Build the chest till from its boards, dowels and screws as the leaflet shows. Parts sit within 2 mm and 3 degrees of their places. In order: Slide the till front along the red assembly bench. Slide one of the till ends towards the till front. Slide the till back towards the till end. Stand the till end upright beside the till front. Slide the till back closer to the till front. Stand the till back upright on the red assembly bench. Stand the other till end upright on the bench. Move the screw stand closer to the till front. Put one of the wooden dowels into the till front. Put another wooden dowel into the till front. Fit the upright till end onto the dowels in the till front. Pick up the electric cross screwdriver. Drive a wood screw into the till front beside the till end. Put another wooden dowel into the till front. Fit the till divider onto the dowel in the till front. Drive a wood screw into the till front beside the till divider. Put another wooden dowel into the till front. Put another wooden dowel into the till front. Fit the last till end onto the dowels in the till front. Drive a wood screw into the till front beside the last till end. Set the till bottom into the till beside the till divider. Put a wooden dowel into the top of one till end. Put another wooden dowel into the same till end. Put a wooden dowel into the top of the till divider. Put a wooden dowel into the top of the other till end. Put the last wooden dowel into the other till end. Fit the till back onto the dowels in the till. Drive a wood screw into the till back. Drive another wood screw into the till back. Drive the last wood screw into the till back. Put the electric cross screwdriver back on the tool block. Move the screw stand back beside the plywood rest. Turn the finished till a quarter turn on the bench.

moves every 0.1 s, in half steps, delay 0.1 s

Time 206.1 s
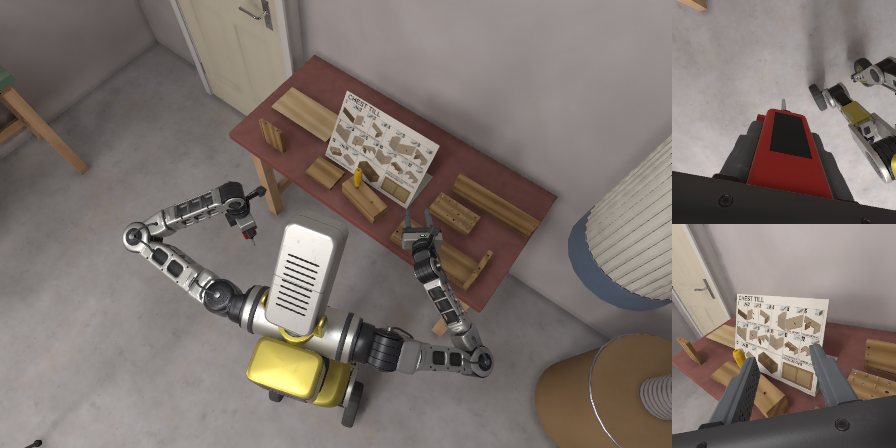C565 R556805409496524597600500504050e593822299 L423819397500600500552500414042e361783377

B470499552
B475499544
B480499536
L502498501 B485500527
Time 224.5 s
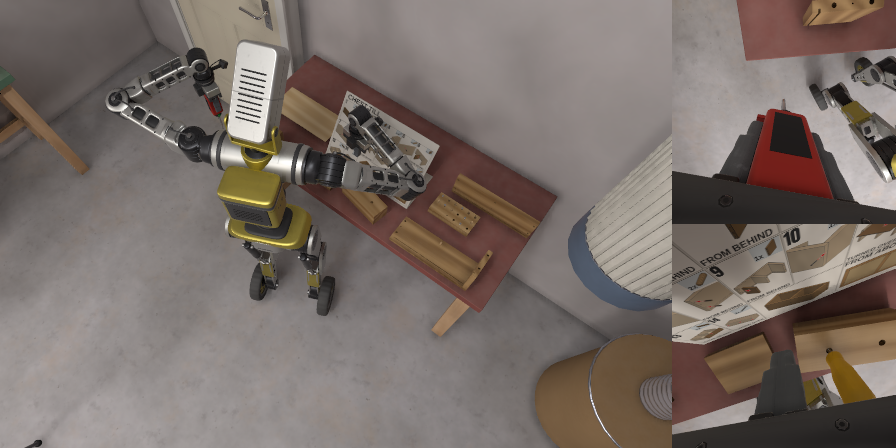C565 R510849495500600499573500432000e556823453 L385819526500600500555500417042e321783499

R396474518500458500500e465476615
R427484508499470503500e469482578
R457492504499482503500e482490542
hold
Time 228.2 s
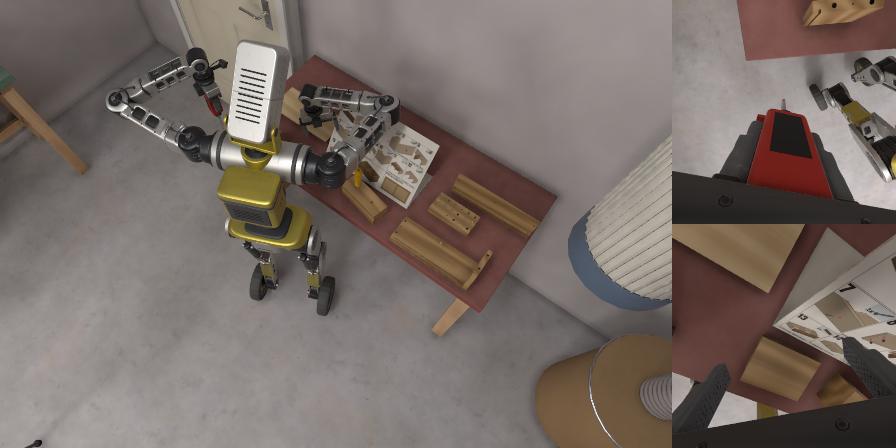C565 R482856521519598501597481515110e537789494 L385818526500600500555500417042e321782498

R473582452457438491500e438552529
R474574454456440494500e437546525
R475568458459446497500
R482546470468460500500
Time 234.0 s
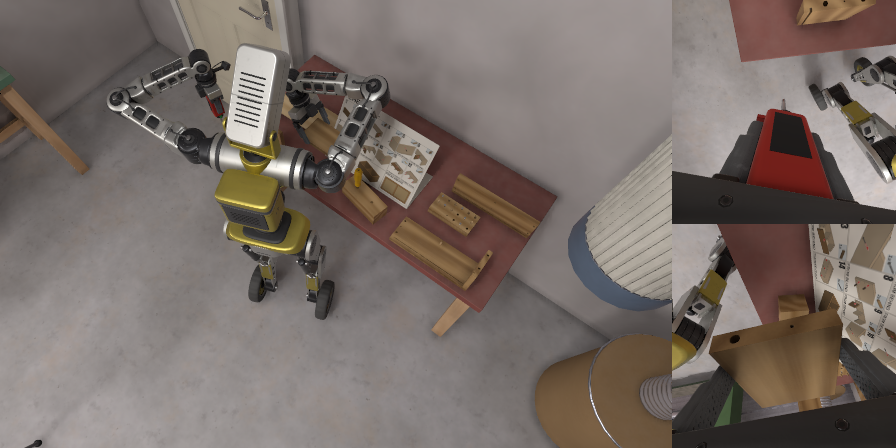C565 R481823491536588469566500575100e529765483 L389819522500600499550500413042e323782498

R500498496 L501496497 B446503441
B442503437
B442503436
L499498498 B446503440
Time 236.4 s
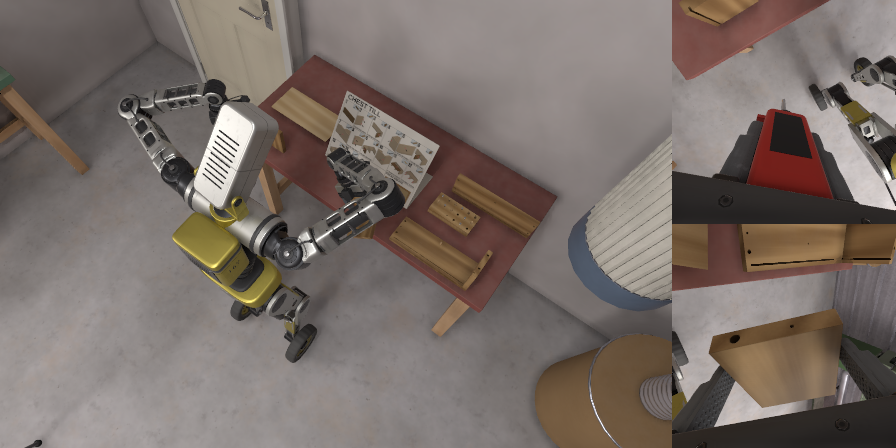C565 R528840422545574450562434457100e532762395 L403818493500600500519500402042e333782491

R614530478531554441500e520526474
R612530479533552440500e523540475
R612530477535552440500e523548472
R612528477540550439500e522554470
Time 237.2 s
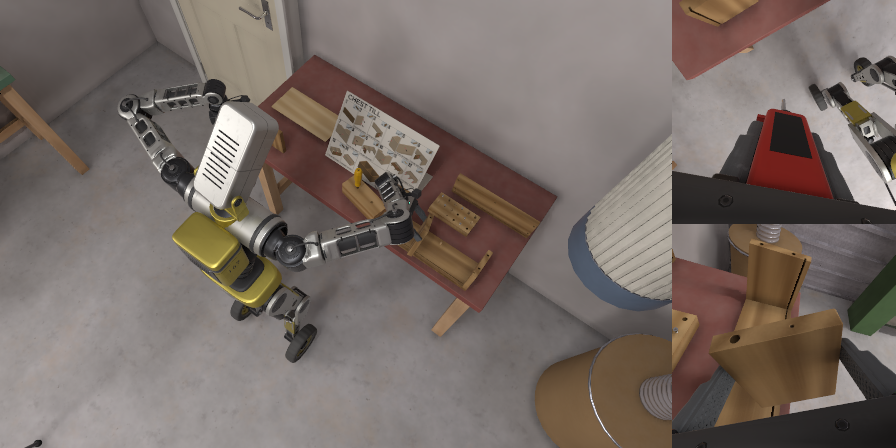C565 R578854412564554445453471417100e540782383 L403818493500600500519500402042e333782491

R575518485532528454500e502542493 Le500498500
R549512489522518468500
R524506497512508484500
R508502501
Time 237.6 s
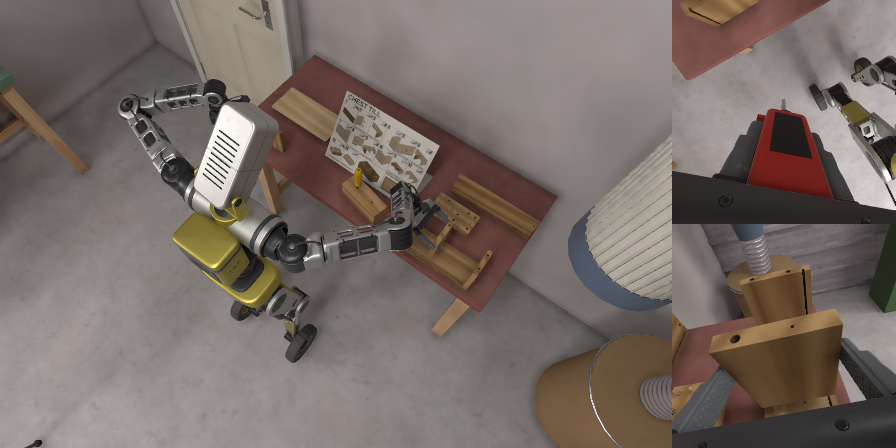C565 R589857409568547444437498422100e540789382 L403818493500600500519500402042e333782491

R501500502502500499500
hold
hold
R501506502
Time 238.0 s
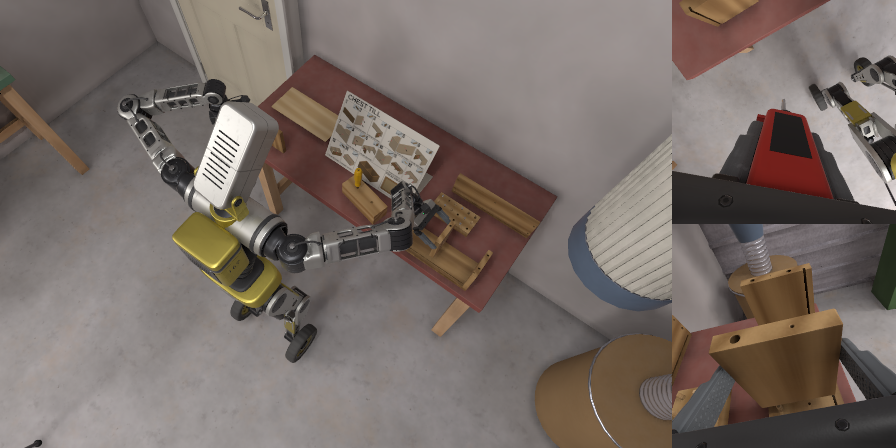C565 R590857410568547444437500422100e540789382 L403818493500600500519500402042e333782491

R500512503
R498518504
R500520503
R501520502
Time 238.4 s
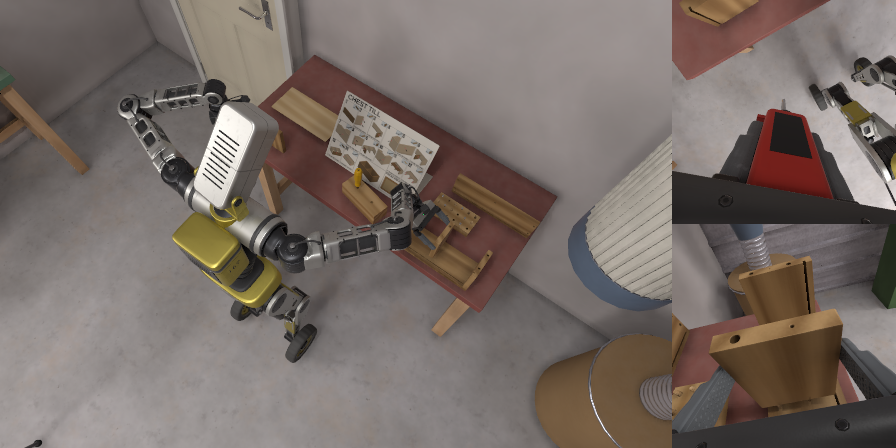C565 R590861410568547444437500422100e540792384 L403818493500600500519500402042e333782491

R501518502
R498514501e499516498
R500516503e499520493
R501516502e499508493
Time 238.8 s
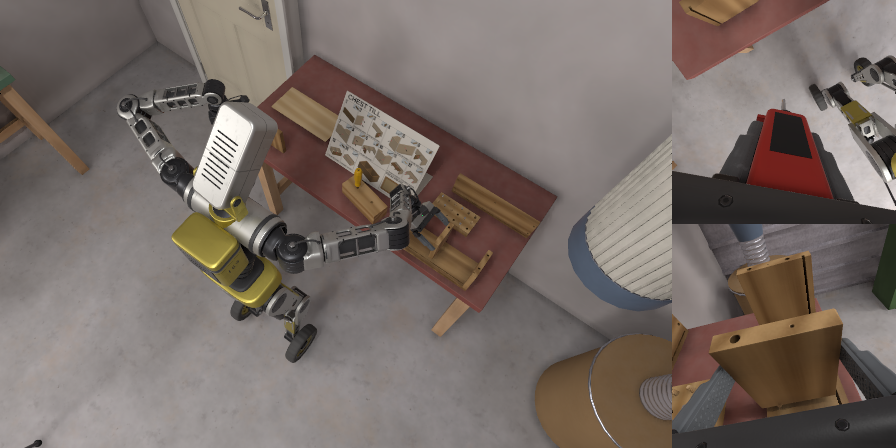C565 R590862410569545444437501423100e540795384 L402818492500600500519500402042e333782491

hold
hold
R501510502
R500506503
hold
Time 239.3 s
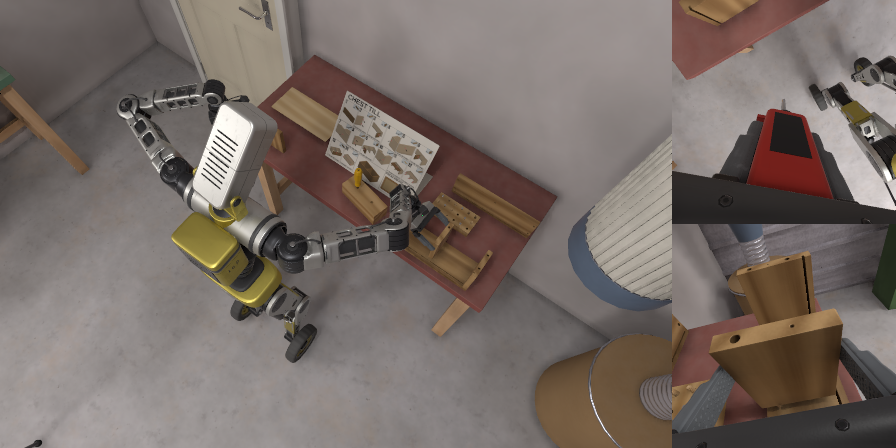C565 R590862410569546444437500423100e540794384 L402819492500600500519500402042e333782491

R498506504
hold
R495506504
R494506500
R496506498
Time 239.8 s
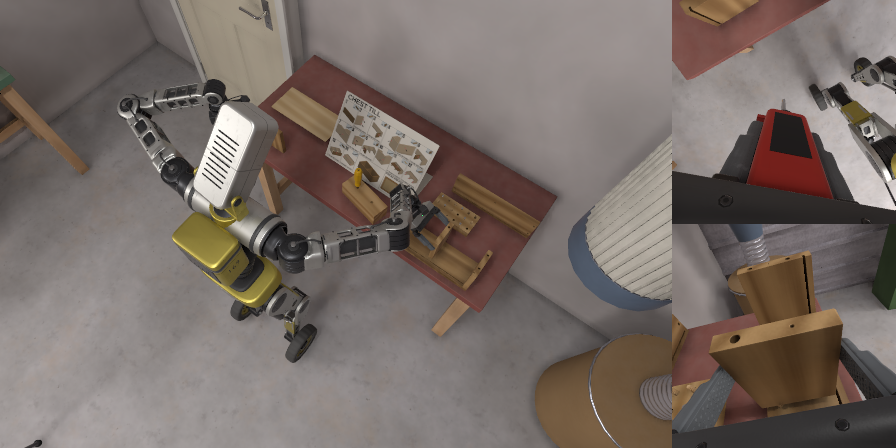C565 R590862411569546444437500423100e540794384 L402818493500600500519500402042e333782491

R499506496
R502506496
hold
R502506499
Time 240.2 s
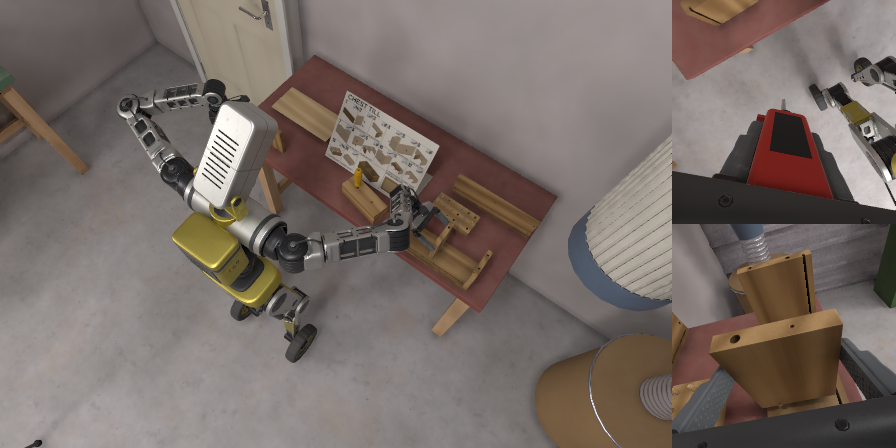C565 R590862410569547445437501422100e540794383 L402818493500600500519500402042e333782491

R503506500
R501506502500500503500
R500508500
R499508498
R499512498
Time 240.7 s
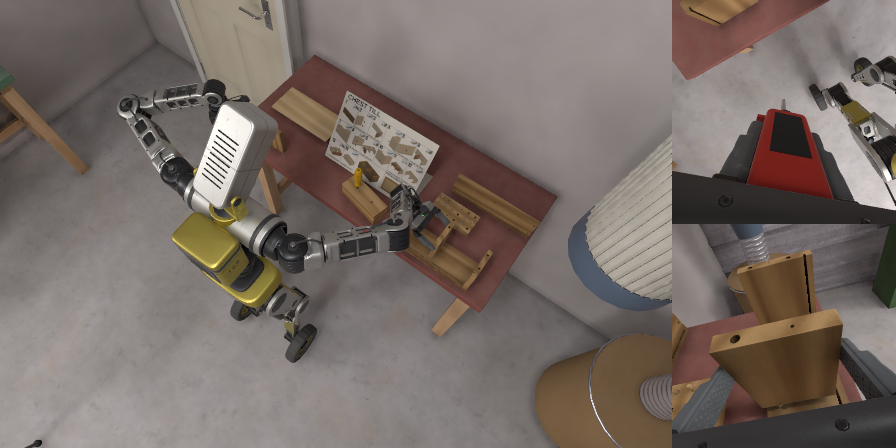C565 R590862410569547444437500422100e540794384 L402818493500600500519500402042e333782491

R499516498
hold
hold
R500512497
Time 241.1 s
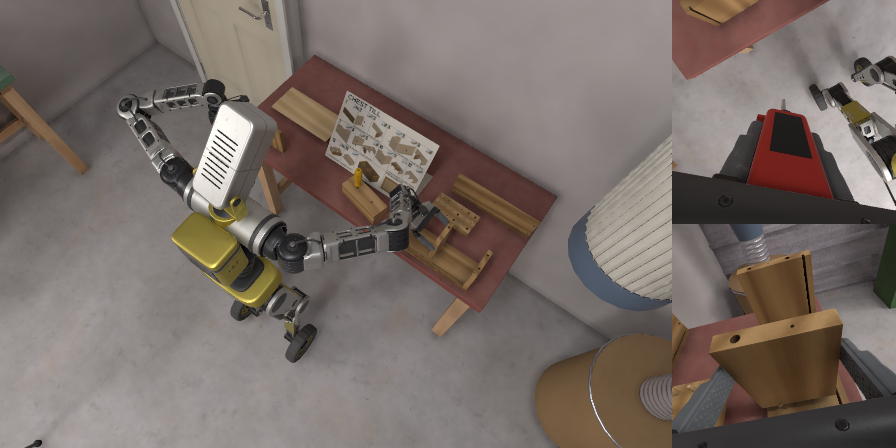C565 R590862410569546444437501423100e540795384 L402818492500600500519500402042e333782491

R500508497
R499506493
R498506491
R501506492
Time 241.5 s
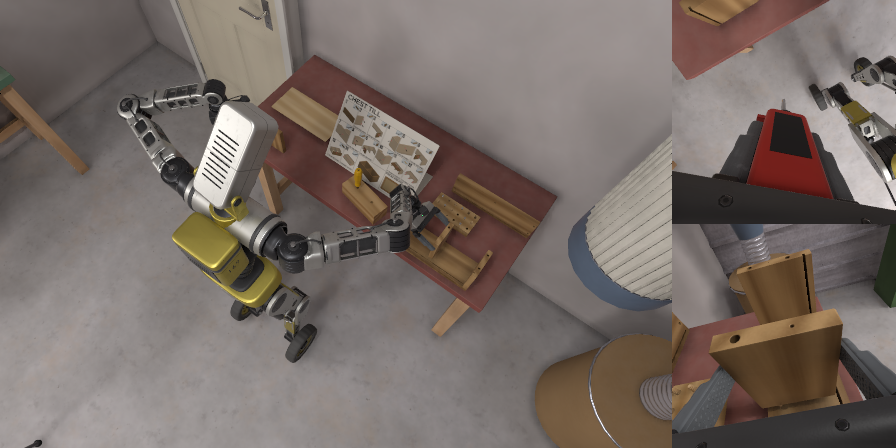C565 R590862410569547445437502422100e540794383 L402819493500600500520500402042e333782491

R503506495
R505506496
R504506499
R503506503
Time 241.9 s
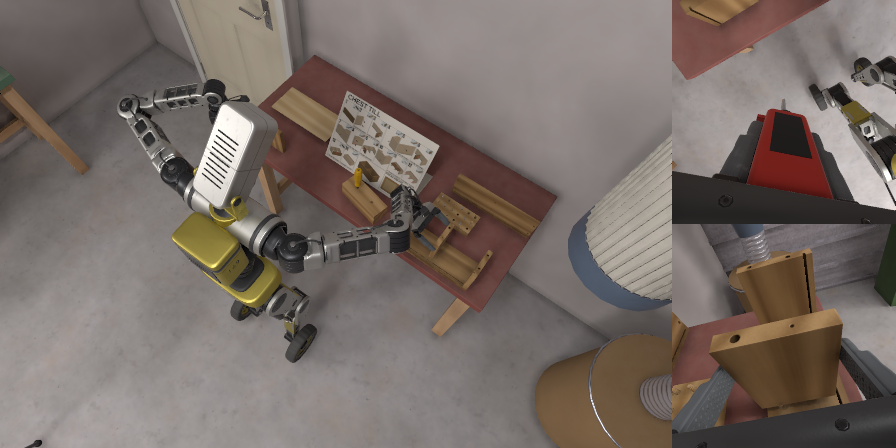C565 R590862410569548445437501422100e540794383 L402818493500600500519500402042e333782491

R501506504
R498506504
R497506505
R494506505
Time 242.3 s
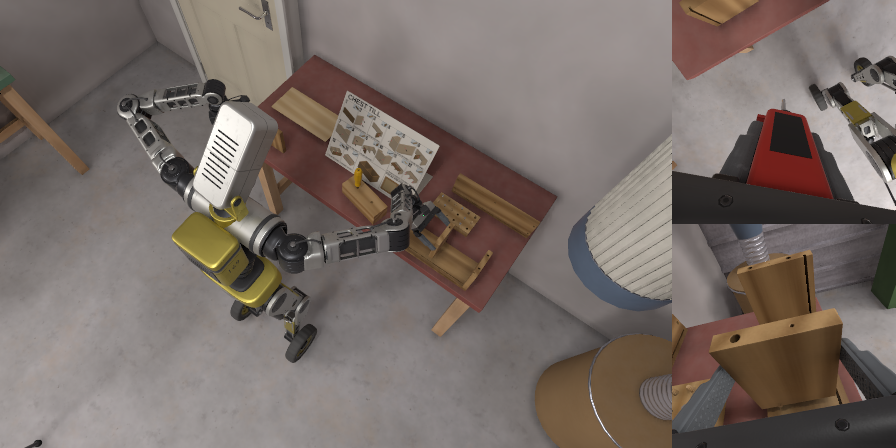C565 R590862410568546444437500423100e540795384 L402818493500600500519500402042e333782491

R493506504
R493506501
R493506498
R495506497
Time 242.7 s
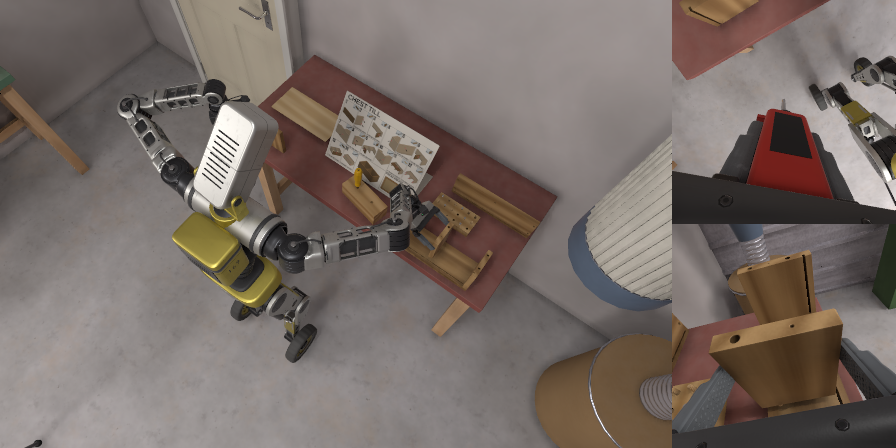C565 R590862411569546444437501423100e540795384 L402818493500600500519500402042e333782491

R498506494
R499506496
R502508499
R502510499
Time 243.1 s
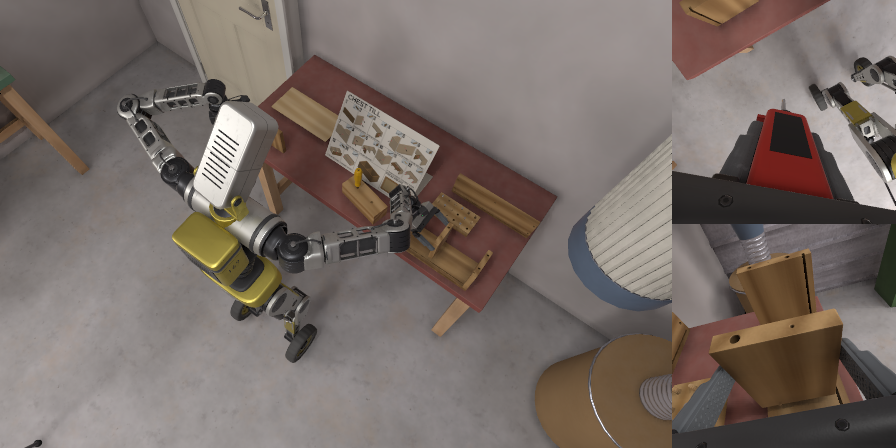C565 R590862410569547445437502422100e540794383 L402818493500600500519500402042e333782491

R502514499
R502516499
hold
hold
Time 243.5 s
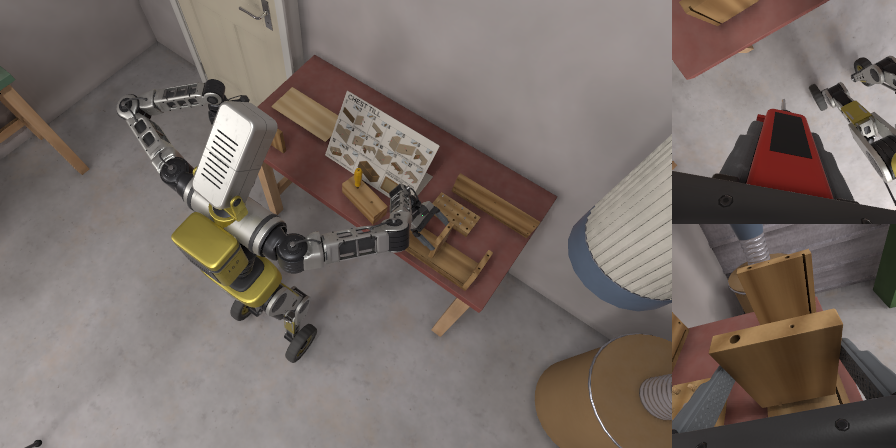C565 R590862411569546444437501423100e540795384 L402818492500600500519500402042e333782491

R502512496
R500510494
R499506496
R498504494
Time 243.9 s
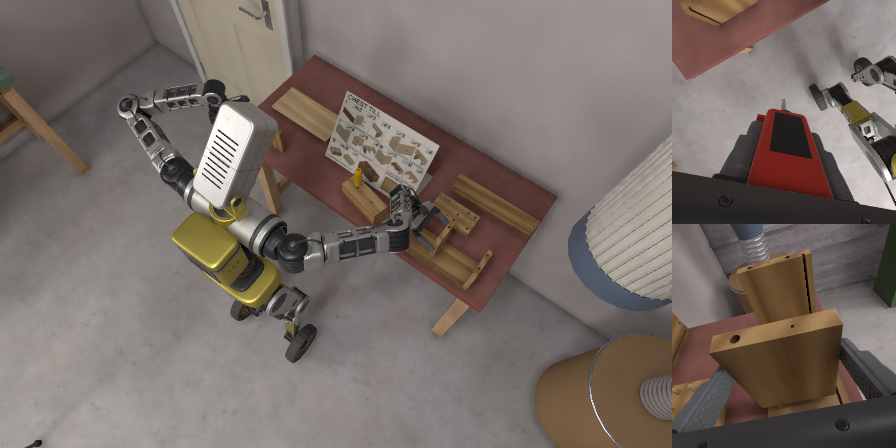C565 R590862410569547445437501422100e540794383 L402819493500600500519500402042e333782491

hold
hold
hold
R499504496
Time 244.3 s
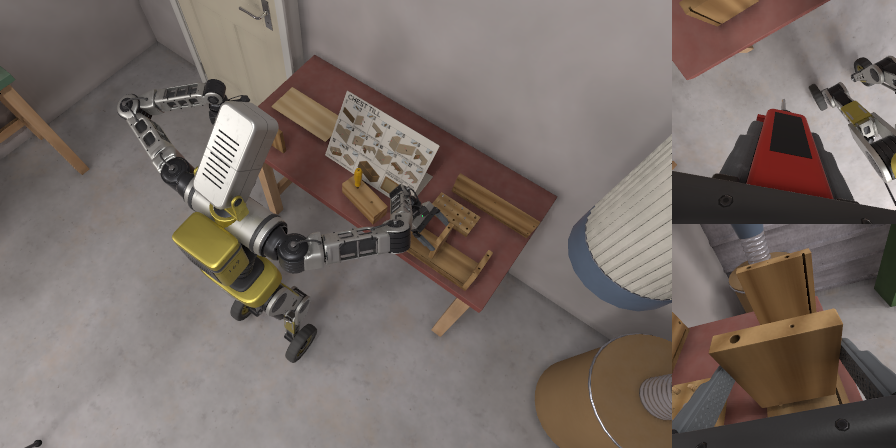C565 R590862410569547445437501422100e540794383 L402818493500600500520500402042e333782491

R503500497
R503502495
R503502495
R503502495
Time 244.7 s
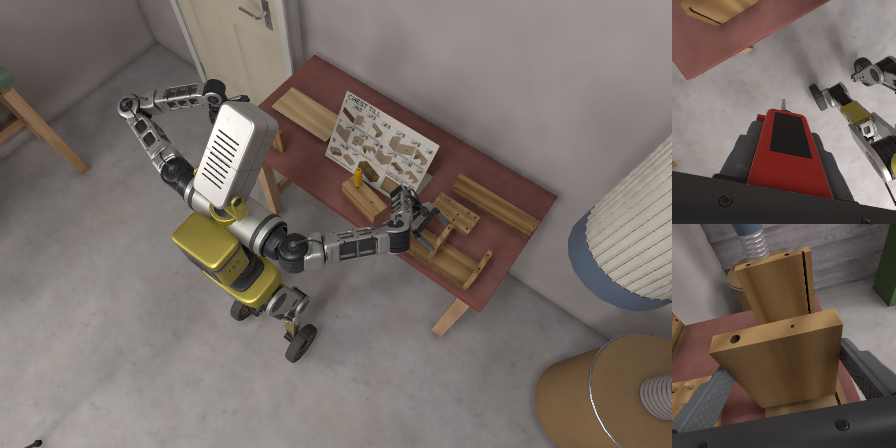C565 R590863410568548445437500422100e540794382 L402818493500600500519500402042e333782491

R505502493
hold
hold
R505504496497500500500
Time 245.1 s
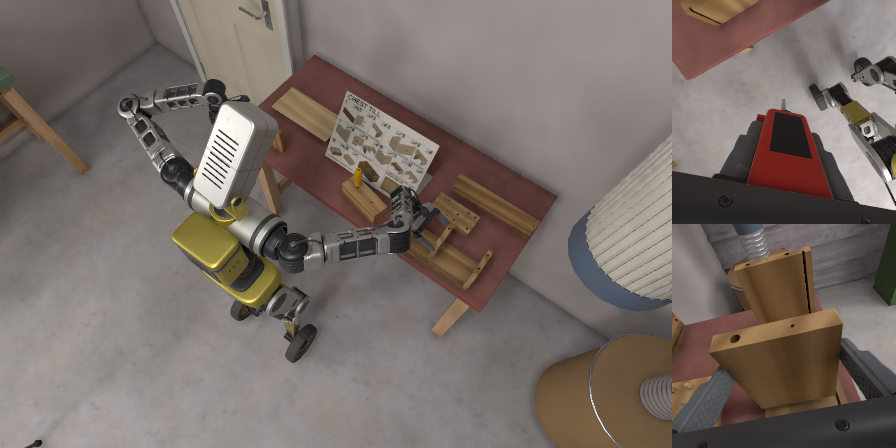C565 R590863410568548445437500422100e540794382 L402818493500600500519500402042e333782491

R506504495494498502500
R505504493493498504500
R505504493493498504500
R503504492
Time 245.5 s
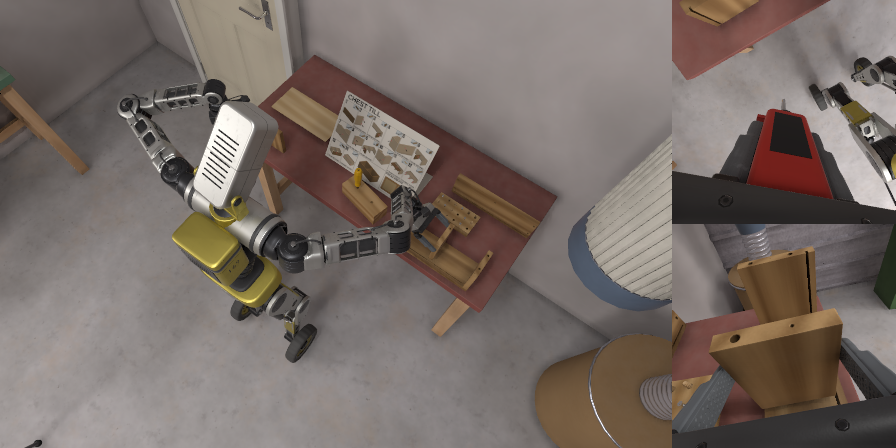C565 R591863410569548446439498421100e540794382 L402818493500600500519500402042e333782491

R505504490495500504500
R505506490498500504500
R506506492
R508506493500500503500
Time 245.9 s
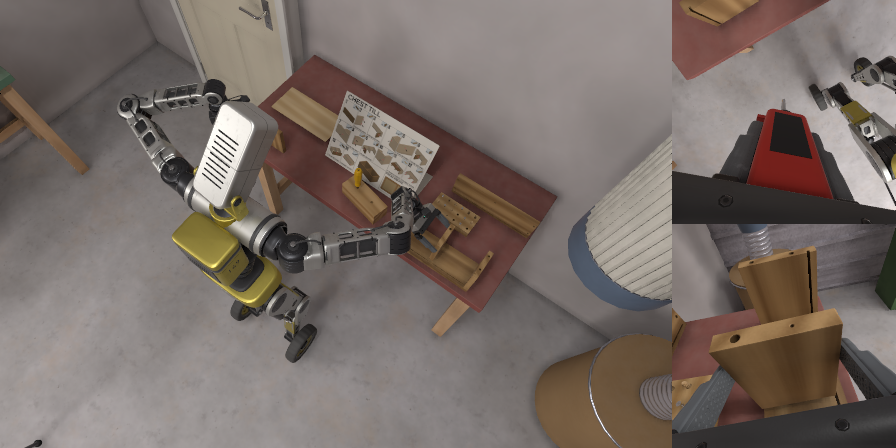C565 R591863409569548446440498420100e540794381 L402818493500600500519500402042e333782491

R508506493
R505508493500500503500
R506508492
R506506492
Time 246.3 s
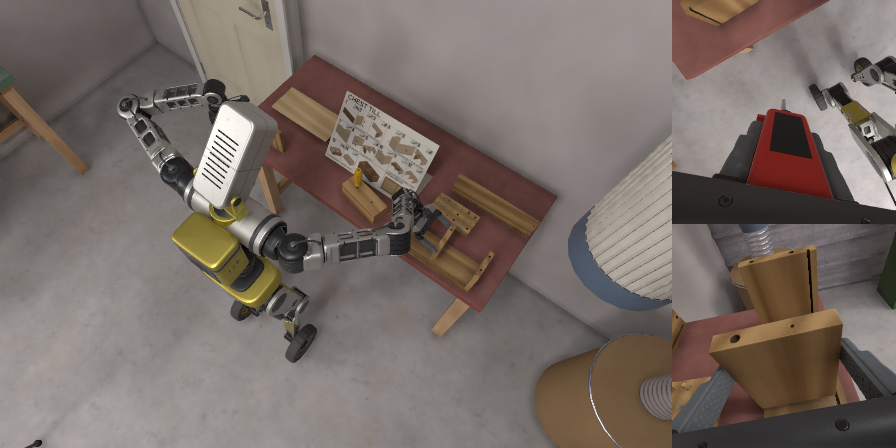C565 R592863409570548447440498420100e540794381 L402818493500600500519500402042e333782491

R506506492
R506506492498500501500
R506508492
R506506492
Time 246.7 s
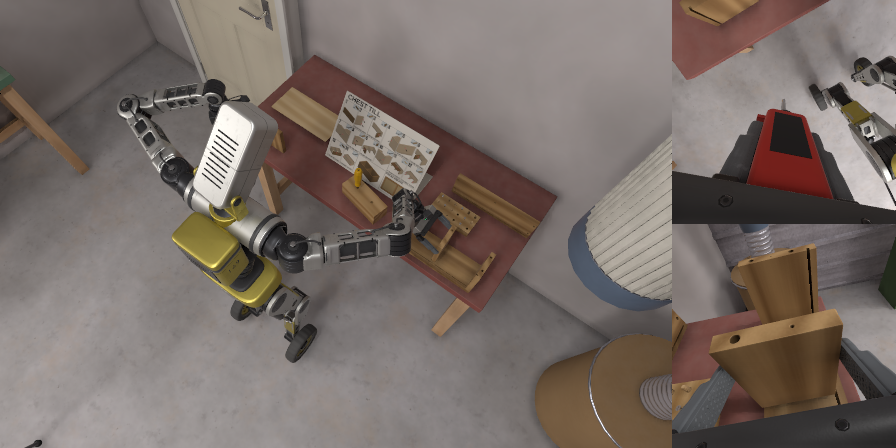C565 R593864408570548447440499420100e541794380 L402818493500600500519500402042e333782491

R506506492
R508506493
R508508493500500503500
R505508493
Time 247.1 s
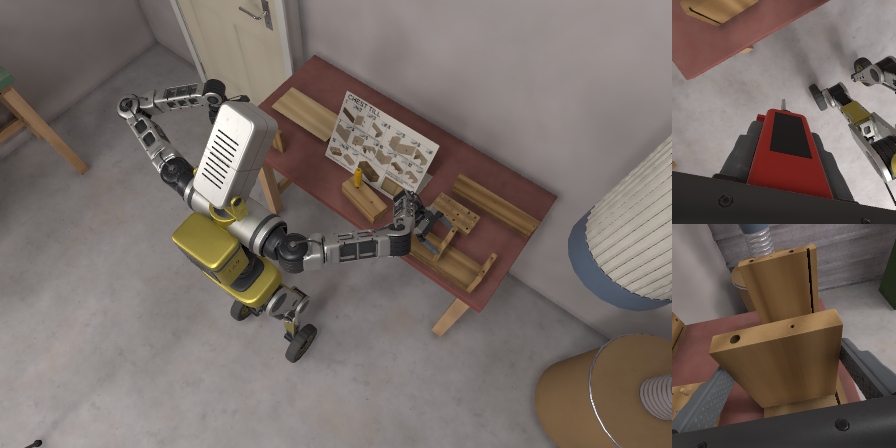C565 R594864407570548448440499420100e541794379 L402818493500600500519500402042e333782491

R508508493
R508506493
R508506491
R506506492497500503500
